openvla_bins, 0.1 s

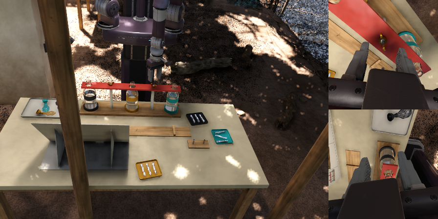R -563 -238 1389, -9 78 62, -40 -60 69, 50. L -58 -185 1542, -10 78 62, 78 -33 53, 50. Base. Camera 1071, 10 -78 -62

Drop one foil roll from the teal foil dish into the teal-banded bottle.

128 128 128 128 128 128 135 128 128 128 128 128 128 135 128 128 128
